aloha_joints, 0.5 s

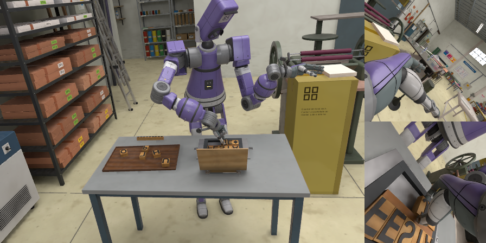R joints 93 27 -109 90 121 -56 -131, 355 8 39, 11 41 -91, -97 24 -1, 29, tips 14 17 124, 14 75 126, 7 45 63, -11 43 56. L joints 35 6 20 132 118 79 -68, 389 509 387, 71 69 -14, 69 -72 -6, 96, tips 15 12 123, 21 -106 124, 4 -106 125, -13 -107 122. Torso joints 466. Base. Camera 1723 -324 820, -91 7 -42, 12 99 -9
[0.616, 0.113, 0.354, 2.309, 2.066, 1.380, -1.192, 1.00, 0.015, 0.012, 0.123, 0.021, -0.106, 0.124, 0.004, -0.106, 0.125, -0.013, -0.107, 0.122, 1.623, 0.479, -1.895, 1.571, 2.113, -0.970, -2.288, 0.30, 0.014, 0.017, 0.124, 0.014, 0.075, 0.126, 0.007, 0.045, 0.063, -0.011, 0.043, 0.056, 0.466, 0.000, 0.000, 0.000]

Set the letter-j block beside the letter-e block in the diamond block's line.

[0.616, 0.113, 0.354, 2.309, 2.066, 1.379, -1.191, 1.00, 0.015, 0.012, 0.123, 0.021, -0.106, 0.124, 0.004, -0.106, 0.125, -0.013, -0.107, 0.122, 1.620, 0.475, -1.892, 1.563, 2.112, -0.974, -2.290, 0.33, 0.015, 0.015, 0.124, 0.014, 0.078, 0.126, 0.007, 0.045, 0.063, -0.011, 0.043, 0.056, 0.466, 0.000, 0.000, 0.000]
